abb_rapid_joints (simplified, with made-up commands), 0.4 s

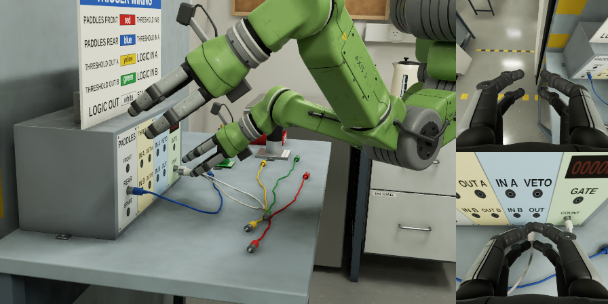R joints -28 -30 57 81 -6 -70 139, 573 -36 963, 81 2 -59, 3 -100 0, 0, tips 18 -2 145, 18 6 146, -18 8 146, -18 -10 146. L joints 52 -21 84 72 79 -118 97, 493 469 1164, 79 0 -62, 0 -100 0, 26, tips 18 21 147, 18 -21 146, -18 -21 146, -18 21 147. Torso joints 741. Base. Camera 238 1187 1300, 20 -95 -23, -98 -21 3
T_ROB_R: MoveAbsJ [-28.4,-29.6,57.3,80.7,-5.7,-70.4,139.1], v10, fine, tool0;
T_ROB_R: g_MoveTo 0.0;
T_ROB_R: Set_thumb [18.4,-2.3,145.4];
T_ROB_R: Set_index [18.4,6.4,145.7];
T_ROB_R: Set_middle [-18.4,8.2,146.0];
T_ROB_R: Set_ring [-18.4,-9.7,146.2];
T_ROB_L: MoveAbsJ [51.8,-20.6,84.1,72.4,78.7,-118.4,96.7], v10, fine, tool0;
T_ROB_L: g_MoveTo 25.7;
T_ROB_L: Set_thumb [18.4,20.9,146.8];
T_ROB_L: Set_index [18.4,-20.8,146.5];
T_ROB_L: Set_middle [-18.4,-20.5,146.3];
T_ROB_L: Set_ring [-18.4,20.9,146.5];
Set_torso [740.8];
Set_base [0.0,0.0,0.0];

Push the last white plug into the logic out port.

T_ROB_R: MoveAbsJ [-26.6,-26.5,55.9,77.8,-6.4,-68.5,138.4], v60, fine, tool0;
T_ROB_R: Set_thumb [18.4,30.1,120.1];
T_ROB_R: Set_index [18.4,-38.6,106.2];
T_ROB_R: Set_middle [-18.4,-37.3,107.3];
T_ROB_R: Set_ring [-18.4,36.7,107.5];
T_ROB_L: MoveAbsJ [51.9,-20.7,84.2,72.4,78.8,-118.4,96.7], v10, fine, tool0;
T_ROB_L: g_MoveTo 25.5;
T_ROB_L: Set_thumb [18.4,20.5,146.8];
T_ROB_L: Set_index [18.4,-20.3,146.4];
T_ROB_L: Set_middle [-18.4,-20.1,146.3];
T_ROB_L: Set_ring [-18.4,20.5,146.5];
